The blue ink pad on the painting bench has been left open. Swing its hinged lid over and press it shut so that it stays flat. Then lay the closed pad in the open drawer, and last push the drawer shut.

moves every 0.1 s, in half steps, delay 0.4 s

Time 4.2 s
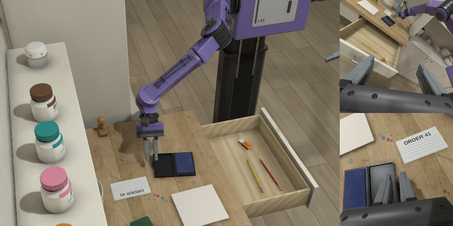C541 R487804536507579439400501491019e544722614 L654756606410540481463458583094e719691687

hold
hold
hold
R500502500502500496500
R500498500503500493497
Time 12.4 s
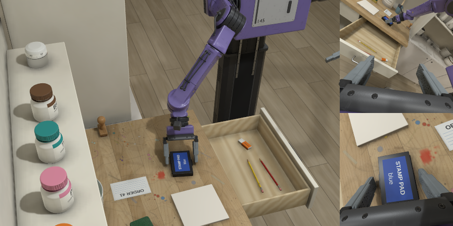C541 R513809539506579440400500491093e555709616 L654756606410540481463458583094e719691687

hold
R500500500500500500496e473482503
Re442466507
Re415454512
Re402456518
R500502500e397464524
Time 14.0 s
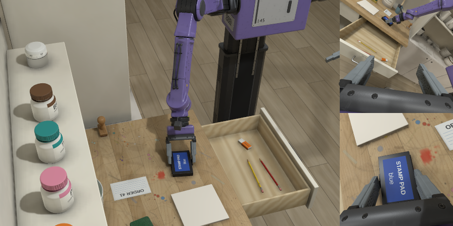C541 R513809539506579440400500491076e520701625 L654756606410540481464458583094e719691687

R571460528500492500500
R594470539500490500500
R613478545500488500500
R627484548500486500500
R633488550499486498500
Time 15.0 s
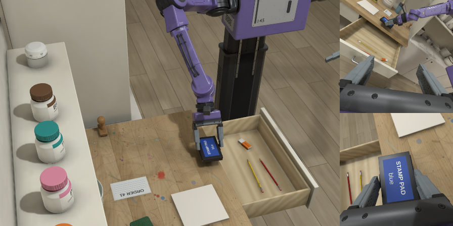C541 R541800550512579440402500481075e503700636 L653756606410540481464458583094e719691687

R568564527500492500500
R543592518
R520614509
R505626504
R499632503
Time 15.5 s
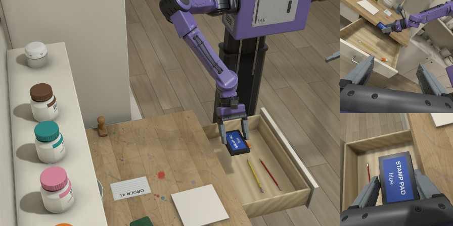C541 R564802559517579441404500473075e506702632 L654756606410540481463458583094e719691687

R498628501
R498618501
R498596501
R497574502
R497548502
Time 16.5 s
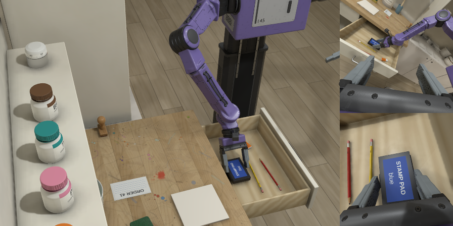C541 R568842561518579442404500471075e515732622 L654756606411540481463458583094e719691687

hold
hold
R500500500
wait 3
R500500500500500500511
hold
hold
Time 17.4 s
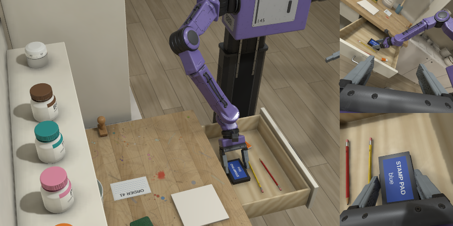C541 R568843561518579441404500471076e515734622 L654756606410540481463458583094e719691687

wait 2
R498494501
R498486501
R501462502
R507438503501500502497
R513408506502502503500
R520388509503504505500
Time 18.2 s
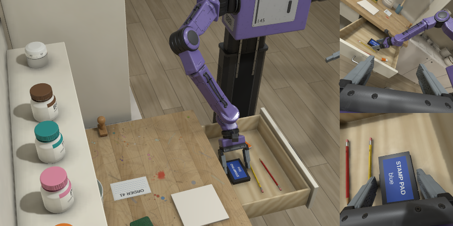C541 R568843561518579441404500471087e515734622 L654756606410540481463458583094e719691687

R531378511503506508495
R541382516504506509484
R561404524504508514500
R584430534505510516487
R605460544506512520500
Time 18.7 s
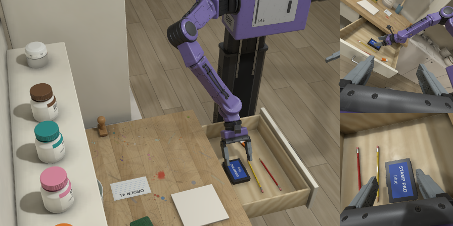C541 R570830561517579442404499472084e513724623 L654756606410540481464458583094e719691687

R621482550506512520487e643468464
R631496555507514522500
R635502557507514522487
R636504559507514522500
R638502561506514520487
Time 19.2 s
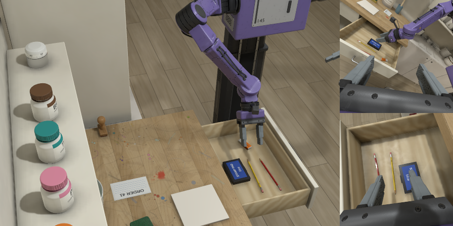C541 R582812566507582443403492477055e523709621 L653756606411540481463458583094e719691687

R638504561508514519500
R635504560508514519493
R622518554508512519500
R605534548506510517500
R576564536504508514500
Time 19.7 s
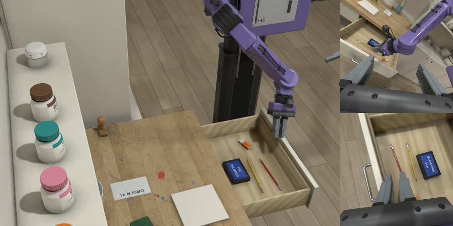C541 R609812577489584447403478486016e555708616 L654756606410540481463458583094e719691687

R551588524504506509500
R525610512502506506500
R505620504501504504500
R486612497501502504500
R470594491
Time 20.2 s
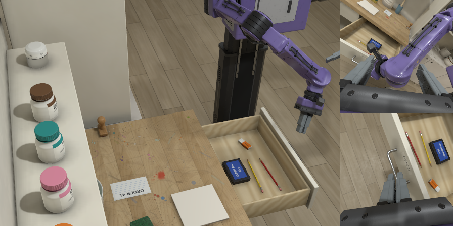C541 R632816587473584453406466493007e582718622 L654756606410540481463458583094e719691687

R451566484
R435542481500500500500
R416522474
R402510471
R381504463e427466457
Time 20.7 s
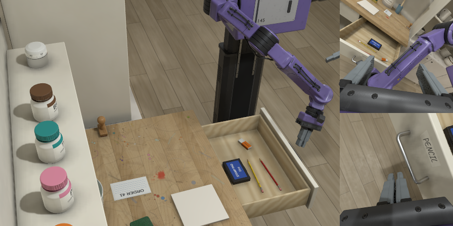C541 R634838588468583455408462495007e589737627 L654756606410540481463458583094e719691687

R356504455e417462456
R344504451
R339504450
R341504450
R343504449
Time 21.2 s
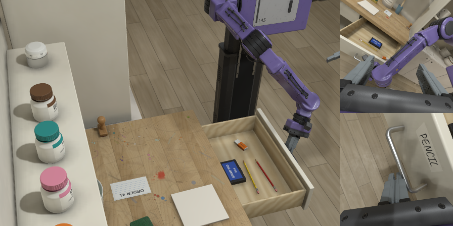C541 R621843585469583454408462494004e580736621 L655756607410540481463458583094e719691687

R346504450
R346504450
R345504449
R345504449
R351504451
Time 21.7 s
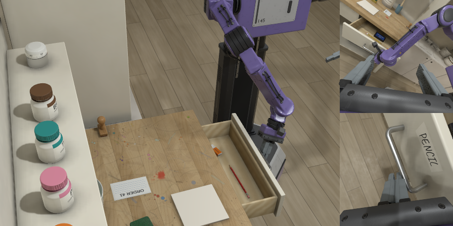C541 R593843576469583454408462494005e562729615 L654756606410540481464458583094e719691687

R362504454e425490506
R386504460
R407504468
R433504474
R449504481
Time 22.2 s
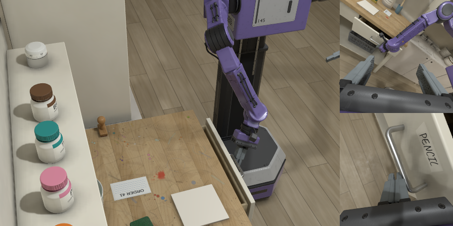C541 R565843568469583454408462494005e544726614 L654756607410540481464458583094e719691687

R463504484
R471504485
hold
hold
hold
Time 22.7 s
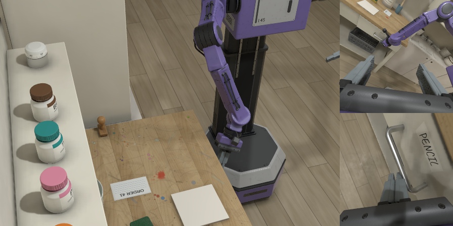C541 R550843564468583455408462495005e535724615 L654756606410540481464458583094e719691687

hold
R483504489
R481504489
R477504486
R477504486
R475504488
R474504486
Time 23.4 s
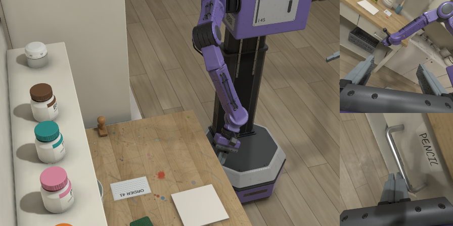C541 R548843563468583455408462495005e534724615 L654756606410540481464458583094e719691687

R471504485
R496504498500500500500
R497504495
hold
hold
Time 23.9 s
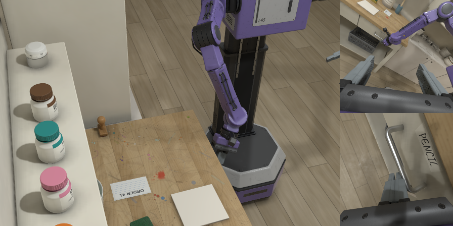C541 R548843563468583455408462495003e533724615 L654756607410540481464458583094e719691687

hold
R492504495500502500500
R494502494
R506494501
R523484509 L496500498
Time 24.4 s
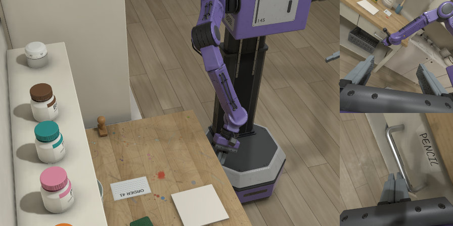C541 R548843563468583455408462495005e534724615 L654756606410540481464458583094e719691686

R550466525
R574450540
R589442552
R593440554
R586444551
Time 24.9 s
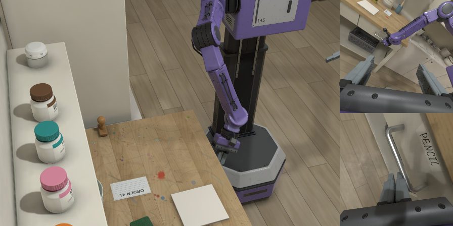C541 R548843563468583455408462495007e534724615 L654756606411540481463458583094e719691687

R577448545500500500540
R561458539501500502540
R549468530501500502540
R531480518500500500540 L501500502
R515490509500500500533
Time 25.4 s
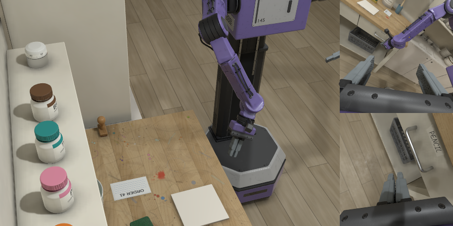C541 R565832572468583455407462496007e541715615 L654756606410540481463458583094e719691686

hold
hold
hold
hold
hold
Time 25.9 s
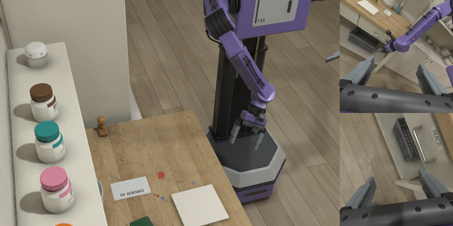C541 R574826578468583455408462495094e545711615 L654756606410540481463458583094e719691686

hold
hold
hold
hold
hold
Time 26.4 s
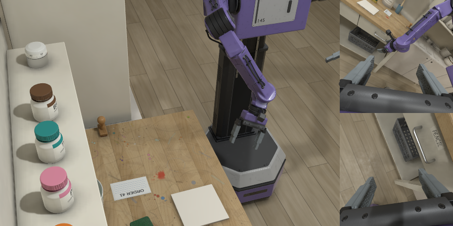C541 R574826578468583455408462495094e545711615 L654756606410540481463458583094e719691687

hold
hold
hold
hold
hold
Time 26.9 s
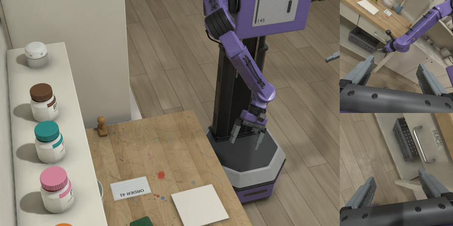C541 R574826578468583455408462495094e545711615 L654756606410540481463458583094e719691687

done
